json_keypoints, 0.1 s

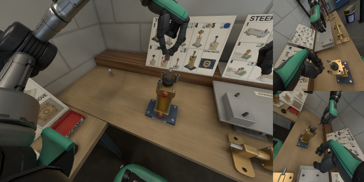R 442 -183 1121, 1 0 -100, 34 94 0, 26, tips 14 26 124, 24 67 125, 6 67 125, -10 40 66, -21 39 59. L 466 70 1132, 1 -1 -100, -40 92 -1, 4, tips 14 -37 124, 24 -56 126, 5 -57 125, -10 -43 56, -22 -42 51. Base. Head 24 36. Camera 154 36 1255, 63 33 -71, 40 -91 -7
{"right": {"points": [439.9, -183.1, 1240.6, 433.9, -204.7, 1120.5, 449.2, -161.6, 1120.7], "thumb": [14.5, 26.5, 124.0], "index": [23.7, 67.1, 125.2], "middle": [6.2, 67.5, 124.9], "ring": [-9.9, 40.2, 65.9], "little": [-21.1, 38.7, 59.3]}, "left": {"points": [465.9, 71.2, 1252.1, 461.6, 81.0, 1132.0, 471.3, 59.0, 1132.3], "thumb": [14.4, -37.0, 124.1], "index": [24.2, -55.7, 125.8], "middle": [5.5, -56.6, 124.5], "ring": [-10.0, -42.6, 55.8], "little": [-21.9, -42.0, 50.8]}, "base": [0.0, 0.0, 0.000], "head": [0.420, 0.630]}

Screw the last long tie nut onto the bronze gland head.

{"right": {"points": [439.7, -183.1, 1240.9, 433.8, -204.6, 1120.8, 449.1, -161.5, 1121.1], "thumb": [14.6, 26.4, 124.0], "ring": [-10.3, 39.5, 65.4], "little": [-20.7, 38.6, 59.2]}, "left": {"points": [433.8, 40.5, 1259.8, 430.6, 48.6, 1139.7, 438.1, 30.0, 1139.9], "thumb": [16.5, -48.0, 120.1], "index": [22.2, -47.7, 122.8], "middle": [5.5, -52.6, 122.5], "ring": [-10.1, -42.4, 56.1], "little": [-21.5, -41.9, 50.8]}}
